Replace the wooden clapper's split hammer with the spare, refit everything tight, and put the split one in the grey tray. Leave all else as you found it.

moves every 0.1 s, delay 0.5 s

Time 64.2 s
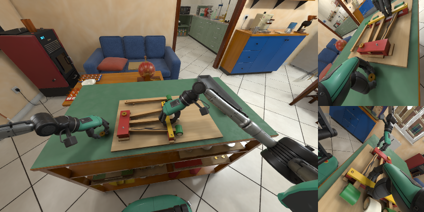C546 R517608325495600499401495486018t515532624i523564625m506564625r490543556l478542551e597578272 L435618313502600501440502420019t514470624i524437625m506435625r490457556l478458551e378527234 E492537

Lt500506500i500495500m500496500
Lt500510500i500494500m500494500r500500503l500501504
Lt500511501m500496500r500502506l500501503
Lt501509501r500501504l501502506
Lt501507501r500502505l501501504
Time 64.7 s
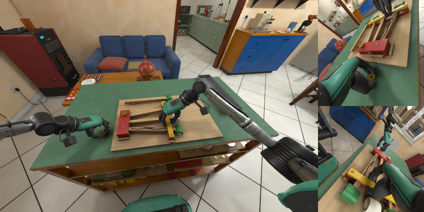C546 R517608325495600499401495486018t515532624i523564625m506564625r490543556l478542551e597578272 L435617313502600501440502420023t514471624i524434625m506432625r490457556l478458551e377527233 E492537

Lr500501504l500500503
Lr500502503l500500502e499505497
L500495499r500500502
L499488499e497507489
L502478502500505500500t500498500i500499500e497506490
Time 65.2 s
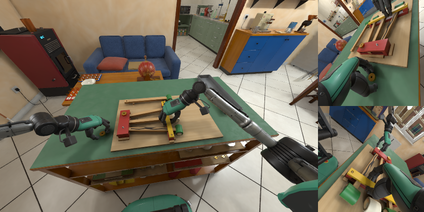C546 R517608325495600499401495486018t515532624i523564625m506564625r490543556l478542551e597578272 L435617313502600501440502420037t515480624i524428625m506427625r490459562l479461557e377527233 E492537

L504471504500512500500t500496500e499505495
L508463509500522501500e502501507
L512458513500533501500
L517467517499544500500
L520481520499551499500t500499500
